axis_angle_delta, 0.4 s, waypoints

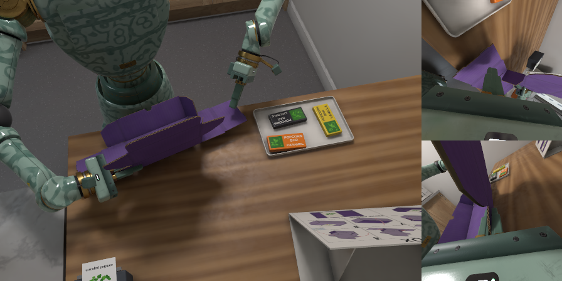R 594 -87 69, -8 98 -20, 96 2 -27, 3. L 521 236 77, 46 -55 -70, 46 -52 71, 0. Base. Camera 1046 -54 876, -47 19 -86, 40 92 -2

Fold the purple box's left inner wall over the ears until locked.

right position: 0.8 -0.1 1.7; rotation: 0.14 0.99 0.05 10.1; gripper: 0.0
left position: 1.3 3.6 -5.2; rotation: -0.52 -0.62 0.59 2.2
base: 0.0 0.0 0.0
